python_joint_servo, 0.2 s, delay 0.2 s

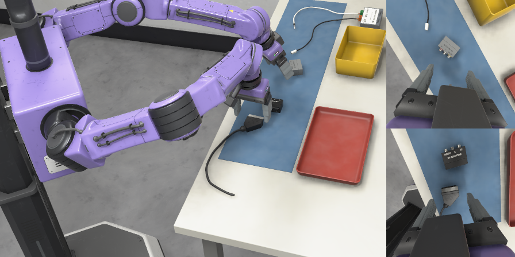R joints 124 35 53 93 -40 -79 22, 552 -157 52, 9 9 -99, 72 -69 0, 76. L joints 113 -19 26 36 -18 -71 69, 703 -8 56, 41 9 -91, 19 -98 -1, 80. Torso joints 646. Camera 89 -1322 1168, 18 71 -68, 94 -33 -10
right.servo_j([2.168, 0.603, 0.924, 1.631, -0.692, -1.387, 0.390])
right.gripper.move(0.076)
left.servo_j([1.973, -0.332, 0.457, 0.629, -0.309, -1.235, 1.208])
left.gripper.move(0.080)
torso.move(0.646)

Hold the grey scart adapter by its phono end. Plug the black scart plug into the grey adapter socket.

right.servo_j([2.170, 0.607, 0.923, 1.638, -0.703, -1.376, 0.390])
left.servo_j([1.965, -0.236, 0.510, 0.669, -0.369, -1.084, 0.883])
